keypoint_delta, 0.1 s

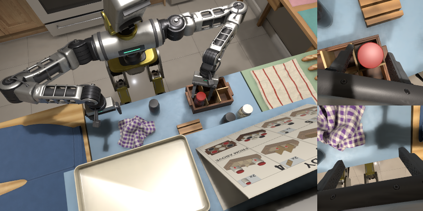R -268 868 324, 0 100 0, -96 0 -28, 110. L 170 919 434, -11 88 -46, -97 0 23, 66. Base. Camera 1849, -4 92 39, 100 4 0

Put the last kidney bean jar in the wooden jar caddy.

L500494501
